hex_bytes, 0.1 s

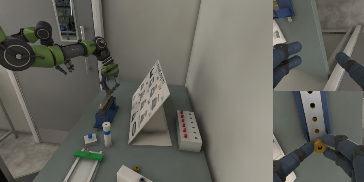R -139 398 750, -8 100 -2, -97 -8 22, 11, tips 0 -15 146, 12 13 147, -12 14 147. L -400 333 856, 53 85 1, -77 48 42, 50, tips 0 34 146, 12 -33 147, -12 -33 147. Base. Camera 533, 1 47 88, 100 -2 0

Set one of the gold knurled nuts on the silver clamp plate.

8057FE7F77CF7B0A79FFF80080080080080080080080080080080080080080080099C800800800800800800800800800800800800
